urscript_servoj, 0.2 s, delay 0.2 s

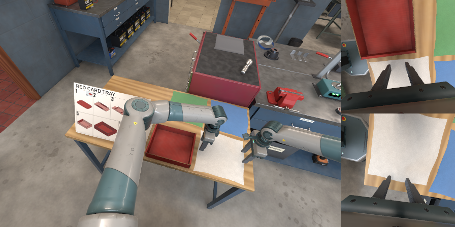R joints 100 25 -126 88 -78 59 -38, 662 -174 863, 0 0 -100, 100 8 0, 52. L joints 86 19 -100 84 87 -78 -21, 652 63 871, -1 1 -100, 100 6 -1, 51. Torso joints 726. Base. Camera 181 174 1650, 62 12 -78, 29 -95 8
servoj([1.7512, 0.4402, -2.2074, 1.5306, -1.3600, 1.0224, -0.6715]) # right
rq_move(152) # right
servoj([1.5001, 0.3333, -1.7537, 1.4734, 1.5211, -1.3658, -0.3581]) # left
rq_move(153) # left
set_torso([0.726])
set_base([0.000, 0.000, 0.0000])

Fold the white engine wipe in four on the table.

servoj([1.7503, 0.4503, -2.2106, 1.5259, -1.3598, 1.0210, -0.6475]) # right
servoj([1.4834, 0.3185, -1.7576, 1.4557, 1.5060, -1.3531, -0.3825]) # left
set_base([0.000, 0.000, -0.0002])
